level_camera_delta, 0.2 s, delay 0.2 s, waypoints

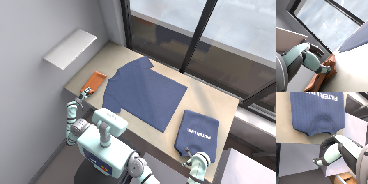R 280 1020 -8, -54 80 -26, 79 59 18, 43, tips 13 12 104, 18 67 105, 3 67 105. L -470 1100 569, 41 64 65, -34 77 -54, 42, tips 12 -12 104, 18 -66 105, 4 -67 105. Base. Camera 1151, -3 89 46, 100 3 0

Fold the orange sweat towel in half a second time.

R500500500500500499499t500500500m500500500 L500491504499500500501t500500500i500501500m500501500 B500500500
